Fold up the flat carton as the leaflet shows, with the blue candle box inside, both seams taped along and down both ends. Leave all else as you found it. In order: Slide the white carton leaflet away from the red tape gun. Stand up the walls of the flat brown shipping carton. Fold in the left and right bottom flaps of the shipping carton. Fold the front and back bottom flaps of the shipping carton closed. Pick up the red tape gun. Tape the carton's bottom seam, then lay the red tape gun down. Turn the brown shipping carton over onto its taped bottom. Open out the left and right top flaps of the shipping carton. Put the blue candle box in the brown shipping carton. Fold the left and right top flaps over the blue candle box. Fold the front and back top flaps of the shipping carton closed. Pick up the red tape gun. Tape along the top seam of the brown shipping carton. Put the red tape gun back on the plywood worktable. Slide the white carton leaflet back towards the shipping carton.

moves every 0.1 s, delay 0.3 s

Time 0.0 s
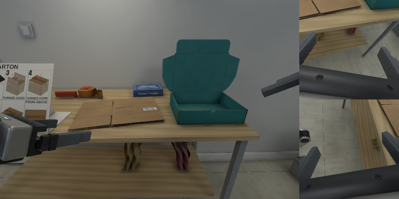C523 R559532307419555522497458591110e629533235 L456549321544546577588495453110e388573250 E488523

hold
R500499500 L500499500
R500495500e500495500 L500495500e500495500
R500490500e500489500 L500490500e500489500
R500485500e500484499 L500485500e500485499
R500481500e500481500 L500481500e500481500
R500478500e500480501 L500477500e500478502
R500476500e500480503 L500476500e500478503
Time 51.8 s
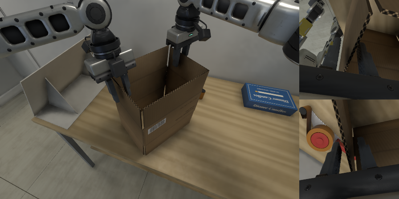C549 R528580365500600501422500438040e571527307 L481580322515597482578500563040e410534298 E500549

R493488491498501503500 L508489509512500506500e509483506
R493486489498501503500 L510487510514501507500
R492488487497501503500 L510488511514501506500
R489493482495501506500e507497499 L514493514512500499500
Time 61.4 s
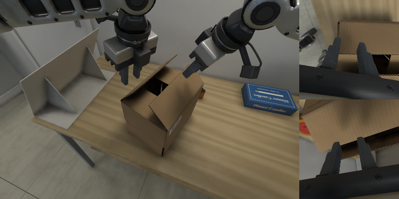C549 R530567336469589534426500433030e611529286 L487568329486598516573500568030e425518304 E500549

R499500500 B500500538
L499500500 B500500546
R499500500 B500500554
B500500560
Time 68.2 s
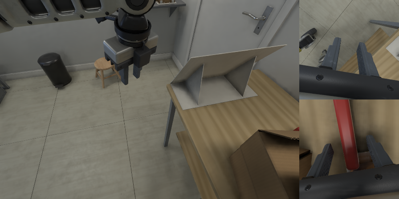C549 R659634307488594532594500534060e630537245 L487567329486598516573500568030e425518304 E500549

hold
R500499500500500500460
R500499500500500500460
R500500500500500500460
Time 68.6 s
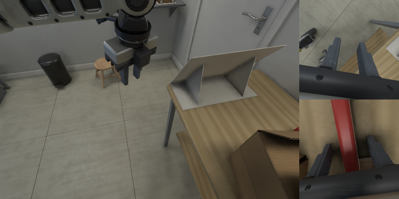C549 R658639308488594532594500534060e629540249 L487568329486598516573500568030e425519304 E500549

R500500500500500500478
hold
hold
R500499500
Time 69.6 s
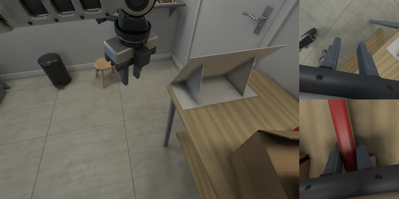C549 R658637308488594533594500534022e630538247 L487568329486598516573500568030e425519304 E500549

R503487506495488493500 L496500500
R506475512492477486500 L493499500
R506470515492474483500 L491499500
R505470515493474483500 L491499500
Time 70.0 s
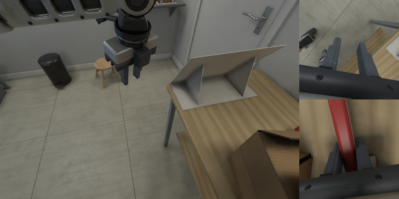C549 R658635308488594533594500534022e630538247 L487568329486598516573500568030e425519304 E500549

R503471515493474483500 L491499499
R501473515493474483500 L491499500
R498473516493474483500 L491499500
R496473516493474482500 L492499500
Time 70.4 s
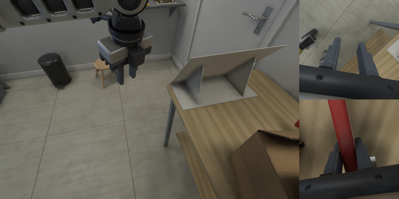C549 R660623314500598520573486567022e630535248 L484567329486598516573500568030e422519303 E500549

R495472517494475481500 L492499500
R494473517494475481500 L491499500
R492473517494475481500 L491499500
R490473517494476481500 L492499500
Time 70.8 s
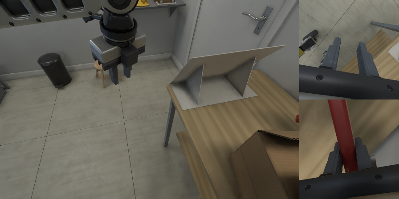C549 R660612321519597514535480591022e630532249 L480567329486598516573500568030e418519302 E500549

R488473518494477480500 L492499499
R487474518495477479500e499494505 L491498499e496500497
R485474519495477479500 L491498500e492499496
R484473519496478479500 L492499500
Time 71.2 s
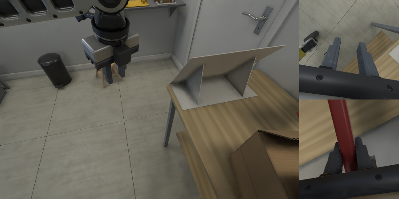C549 R656600329541590517492485599022e630531250 L477567329486598516573500568030e415519300 E500549

R482474518496478478500 L492499500
R480474519496478477500 L492499500
R478474520496479477500 L491499500
R478474519497480477500 L491499500
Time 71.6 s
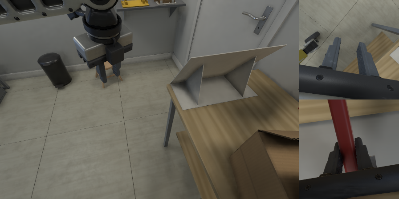C549 R650588337559575529456501590022e629529253 L473566329486598516573500568030e412519299 E500549

R476474519498481476500 L492499499
R474474520498481475500 L492498499
R473474520498482475500 L492498500
R472474519499482475500 L492499500
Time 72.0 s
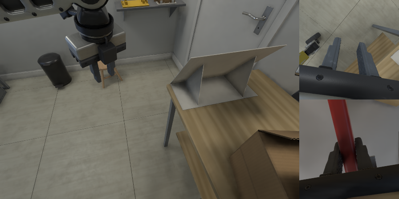C549 R640577346570554546433527570022e628528256 L469565329486598516573500568030e409519297 E500549

R471474519499483475500 L492499500
R469474519500484474500 L491498500
R468474519501484474500e494496513 L491498500
R468474519501485474500e495494511 L492498500
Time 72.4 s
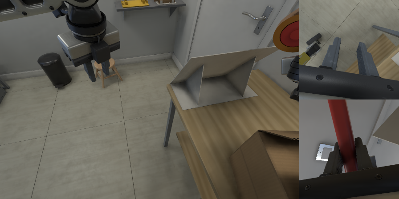C549 R628566354570527566433556548022e627528260 L466565329486598516573500568030e406519295 E500549

R466474519502485473500e495498511 L492498499
R465475518503486473500e496502509 L492497499
R466475517504487473500e495500510 L492497500
R464475517504487473500e496501508 L493497500
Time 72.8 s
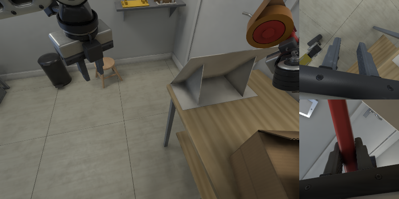C549 R614555363557501582452581533022e624526266 L462564329486598516573500568030e403519293 E500549

R463476517504488473500e496502508 L493495500
R463476516505488473500e494498510 L495494500
R464476515507489473500 L499494499
R464476515508489472500e493499511 L504495499
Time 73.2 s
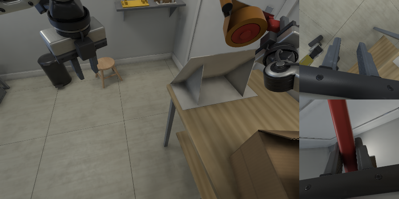C549 R598544371533476591485594530022e622527271 L459563329486598516573500568030e401519291 E500549

R463477515507490472500e494499509 L507496500
R464478514507490473500e492494511 L507496500
R463477514509490473500e489489514 L507497500
R463478514511491473500e488493515 L508498500
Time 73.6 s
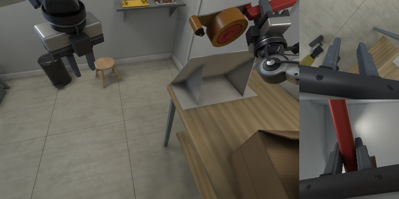C549 R581534378502459591521589540022e619526275 L458560328486598516573500568030e401518291 E500549

R464479513511491473500e488494514 L508498500
R465480513511491473500 L508498500
R466478512512492473500 L508498499
R466479512513492473500 L507498499
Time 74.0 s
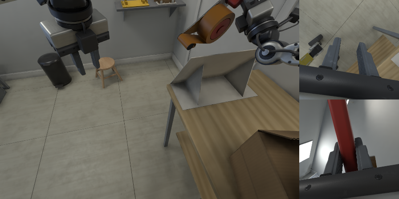C549 R565525384469452582549566556022e614523281 L462559329486598516573500568030e403517293 E500549

R467480512513492474500e477487519 L508498499e506493502
R470482511512493476500e476489517 L508498500e506491503
R482489506508496485500e484493511 Le503494501
hold
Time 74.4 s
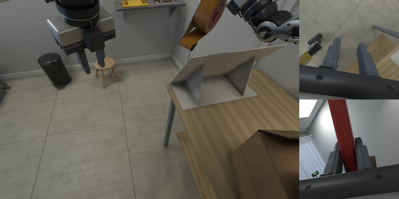C549 R549516390440458568562529573022e606517288 L465558329486598516573500568030e406516295 E500549

R500499500500500499500
R501498500500500500500
hold
hold
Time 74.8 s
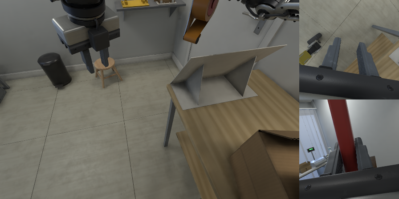C549 R541511393426466558560505579022e600514293 L467558329486598516573500568030e408513295 E500549

B500500495
B499500486
R500499499501500500500 B499500476
R501499499 L502500499 B499500467
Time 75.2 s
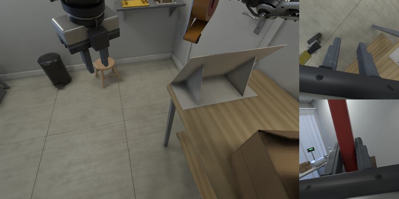C549 R541511393426467559560506579022e600514293 L467558329486598516573500568030e408513295 E500549

R502499499 B498500459
B497500451
B497500444
B497500437
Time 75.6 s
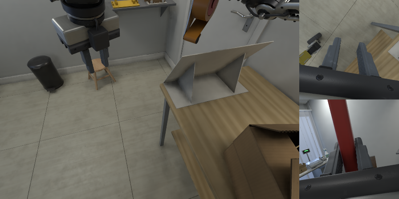C549 R541511393426466558560505580022e600514293 L467558329486598516573500568030e408513295 E500549

R500499500 B497500432
L501499500 B497500428
R501499499 B496501424
B496501422
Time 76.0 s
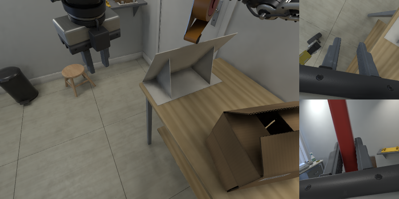C549 R541511393426466558560505579022e600514293 L468558329486598516573500568030e408513295 E500549

B496500422
B497500422
B497500423
B496500426
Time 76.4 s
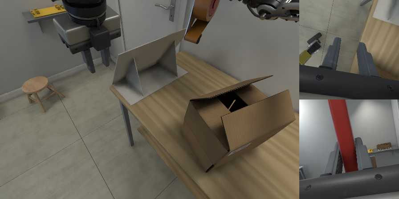C549 R542511393426466558561505579022e600514293 L468558329486598516573500568030e408513295 E500549

B496500431
B497501436
R498498500 L499500500 B498501441
B498500448
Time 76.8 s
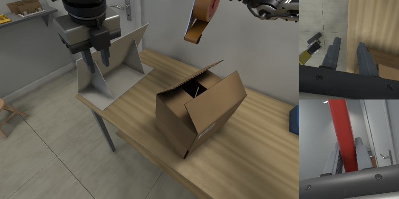C549 R542512393426466558560505580022e600514292 L468558329486598515573500568030e408513295 E500549

B498500456
B498500465
R498499500 L499500499 B499500474
B499500483
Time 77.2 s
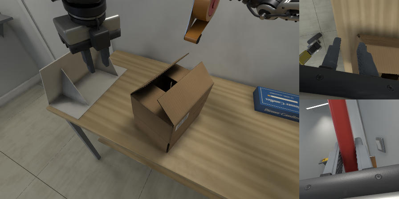C549 R541511393426466558560505580022e600514293 L468558329486598516573500568030e408513295 E500549

R498499501 L498500500 B499500492
hold
hold
hold
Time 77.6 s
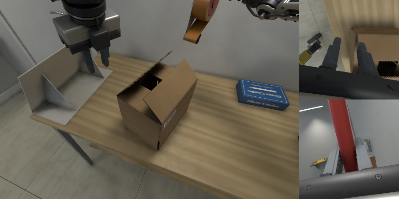C549 R541511393426466558560505580022e600514293 L468558329486598516573500568030e408513295 E500549

hold
hold
hold
R496512501 L522507507502512501540
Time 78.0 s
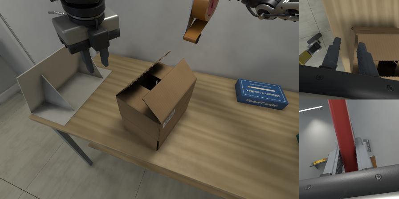C549 R541511393426466558560505580022e600514293 L467558329486598516573500568030e408513295 E500549

R493524502500499500500 L544513514505525502540
R493530503 L552516516506529502540
R492528501501499500500 L552516516506529502530
R491527501501499500500 L551515515506529502500e536503512
R492525501500499500500 L548514514506527502500
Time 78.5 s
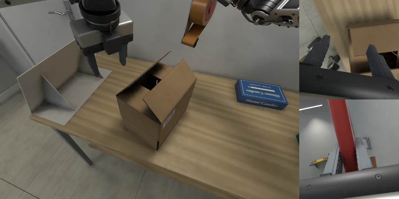C548 R540515394426466558560505580022e599517295 L474560331487597520582499558066e415515299 E500549

R496515501 L530508509504517501500
R499504500 L510502503
L500499500
hold
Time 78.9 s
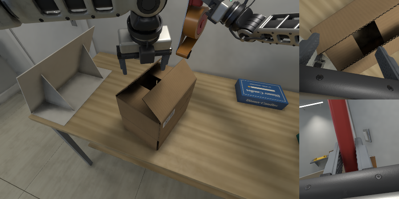C549 R536529394425466557559505581022e595524297 L499567339496594533599500513100e431517305 E500549

hold
hold
hold
R500498500
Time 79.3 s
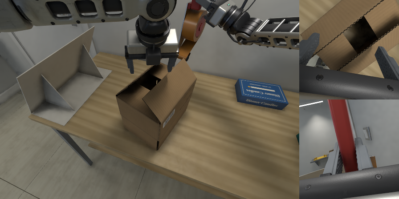C549 R536531394425466557559505581022e595525298 L501568339498594534600500508100e432517305 E500549

R500498500
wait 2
R498508496500499500500 L500513500
R497518493 L500526499
R496525493 L500531499
R496526493 L500530500
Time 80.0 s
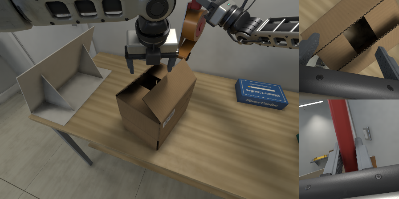C549 R536531394425466557559505581022e595525298 L501568340498594534600499508100e432517305 E500549

R495526493 L500532499
R495525493 L500531499
R494517492 L500524499
R492508490 L500518499
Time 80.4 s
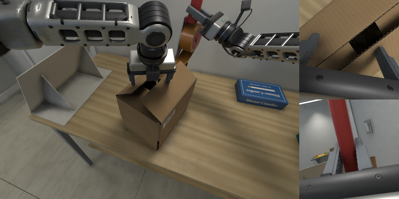C549 R534542391425466556558505581022e596530298 L501581340498594535600500508100e432524306 E500549

R492502490 L499514499
R493500491 L499513500
R493499491e503495499
R491498491 L499512500
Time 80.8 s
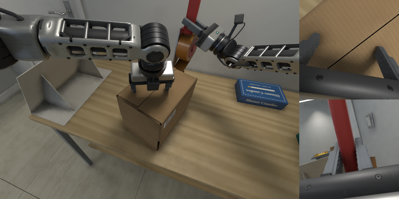C548 R531549387425466556558505581022e596534297 L502589340498594535600499508099e433528307 E500549

R492492494
R495484497497499502500
R496480498498499502500
R496480497499499501500
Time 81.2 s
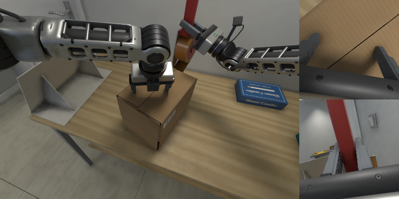C548 R529548384424466556559502581022e598533296 L502589340497594535600500508099e433529307 E500549

R492478492502498499500
R487477485506498496500
R483480480509499494500
R482485478511500493500
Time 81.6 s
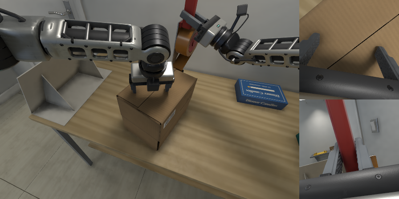C548 R528541383424467556559500581023e600529295 L502589340497594535600500508099e433529307 E500549

R481492476511500492500
R481499475510499493500
R482502477507499495500
R485505481505500497500
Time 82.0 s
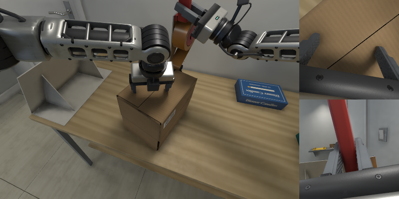C548 R521533374420467550558483580022e604524292 L502589340497594535600500508099e433529307 E500549

R486505483504500497500e501500499
R488505485504499497500 L499511500
R492503491 L499504500
L498496500498499499481
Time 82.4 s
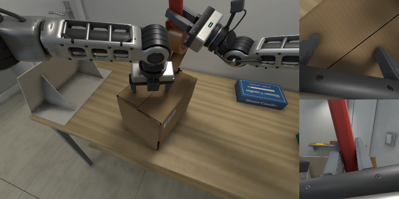C548 R514533363418468547556470577022e606526290 L502589340497593535600500508099e433529307 E500549

L490492505493491496500
L482490510489482493500
Re500501500 L478491511486478492500e485499497
L479492511486477492500e488498497
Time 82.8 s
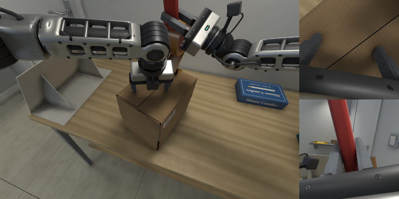C549 R511534359416468545554465577022e607525289 L501588339497594534600500509095e433528306 E500549

L486496511486478492500
L492501510486479492500
L495504509486479493500
L495504508487479493500
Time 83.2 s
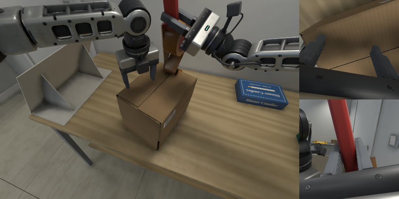C548 R511534359416468545554465577022e607525290 L492584345502599512589493544080e427528305 E500549

L496503509487479493500
L496504508488480493500
L502507504493488496500
L506511500498496499500
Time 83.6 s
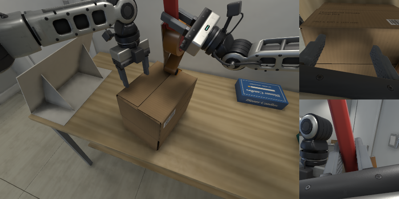C548 R511534359416468545554465577022e607525289 L489585348513599493569496572080e427532305 E500549

L505511499
L502509500
L500508500
L500511500
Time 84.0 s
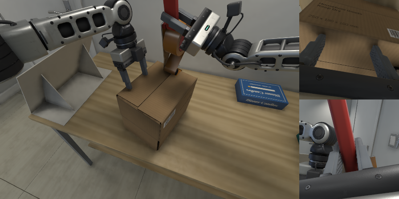C548 R511534359416468545554465577022e607525289 L490588350519597486557500582080e429535306 E500549

hold
hold
R494502493501500499500
R486503482503500497500
R479505473505500496500
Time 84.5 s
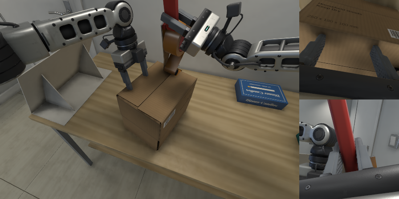C548 R511534359416468544554465576022e607525290 L490589350519597487557500582080e430536306 E500549

R475506467506500495500e500507500
R473507465507500495500e498507502
R473508465507500495500e496507505
R473509465507499495500e494506506
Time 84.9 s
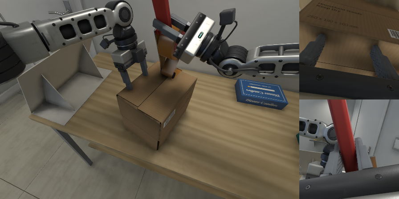C548 R504535349415469543552457573022e607527289 L490589350519597487557500582080e429536306 E500549

R473510465507499495500e489506509
R473510465506500495500e486505511
R474511465506500495500e484505512
R474512466506499495500e482506513
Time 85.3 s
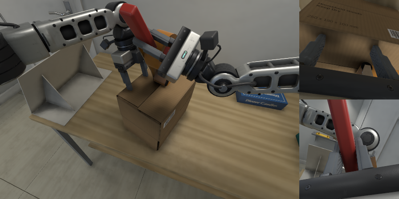C548 R493538335413472539549444568022e606530291 L490589350519597487557500582080e430536306 E500549

R474512467506499495500e477504515
R475513467506500495500e473504516
R475513467506500496500e471507516
R475513468505500496500e467510515
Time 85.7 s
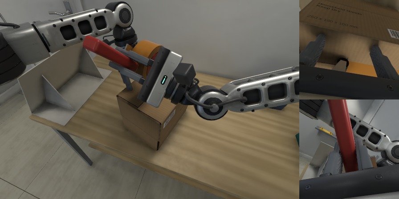C548 R480544317410476535542430559022e599532296 L490590350519597487557500582080e430537306 E500549

R475514468505500495500e464510514
R476515468506499496500e462512512
R477514470505499496500e463511510
R480512475503500497500e467512507
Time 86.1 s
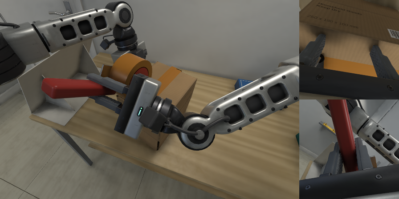C548 R471548303408479533536421550022e586534303 L490589350519597487557500582080e430536306 E500549

R485508482501500499500e474513503
R495506494e490507501
R502503505e502501499
R505506509502500499500
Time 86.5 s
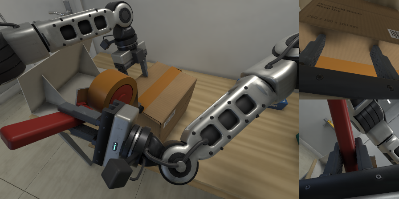C548 R461554289406483531529413540022e570537307 L490589350519597487557500582080e430536306 E500549

R504511508502500499500
R505512510 L500511500
R506511510
R505510508
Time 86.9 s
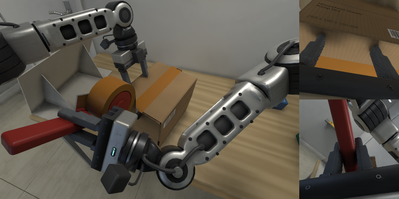C548 R460557288406483531530415543022e568540307 L490589350519597487557500582080e430536306 E500549

R504509507505500497500
R503508506
R501508504505501497500
R495505496
